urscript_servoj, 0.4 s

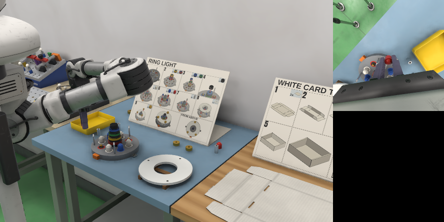R joints 51 108 -86 135 -75 80 -68, 560 110 95, 1 0 -100, 48 88 1, 20. Torso joints 595. Base. Camera -219 -927 668, 72 58 -38, 62 -78 -2
servoj([0.8823, 1.8799, -1.4929, 2.3510, -1.3023, 1.4048, -1.1860])
rq_move(210)
set_torso([0.595])
set_base([0.000, 0.000, 0.0000])

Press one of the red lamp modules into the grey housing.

servoj([1.1306, 1.8394, -1.5262, 2.4072, -1.3564, 1.4042, -1.2692])
rq_move(255)
